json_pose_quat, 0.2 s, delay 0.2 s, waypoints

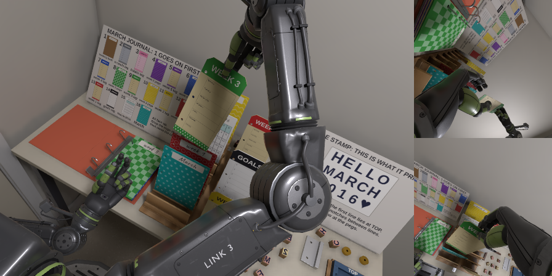R 551 -192 463, -23 17 -96, 97 0 -23, 0, tips 17 41 123, 25 52 124, 5 51 125, -10 43 56, -22 42 51. L 358 -29 205, 50 -16 85, -87 -5 50, 31, tips 15 -24 124, 24 -70 125, 6 -70 125, -10 -40 66, -21 -39 60. Base. Camera 62 -296 824, 62 13 -77, 42 -89 19
{"right": {"position": [0.551, -0.192, 0.463], "rotation": [0.139, -0.708, -0.692, 0.023], "gripper": 0.000, "thumb": [0.017, 0.041, 0.123], "index": [0.025, 0.052, 0.124], "middle": [0.005, 0.051, 0.125], "ring": [-0.010, 0.043, 0.056], "little": [-0.022, 0.042, 0.051]}, "left": {"position": [0.358, -0.029, 0.205], "rotation": [0.677, 0.244, 0.122, 0.683], "gripper": 0.031, "thumb": [0.015, -0.024, 0.124], "index": [0.024, -0.070, 0.125], "middle": [0.006, -0.070, 0.125], "ring": [-0.010, -0.040, 0.066], "little": [-0.021, -0.039, 0.060]}, "base": [0.000, 0.000, 0.000]}

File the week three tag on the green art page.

{"right": {"position": [0.508, -0.102, 0.443], "rotation": [0.177, -0.701, -0.690, 0.039], "thumb": [0.016, 0.073, 0.106], "index": [0.020, 0.037, 0.118], "middle": [0.005, 0.036, 0.115], "ring": [-0.010, 0.044, 0.055], "little": [-0.021, 0.042, 0.051]}, "left": {"position": [0.358, -0.028, 0.205], "rotation": [0.677, 0.245, 0.123, 0.683], "gripper": 0.033, "thumb": [0.015, -0.023, 0.124], "middle": [0.006, -0.071, 0.125], "little": [-0.021, -0.039, 0.059]}}
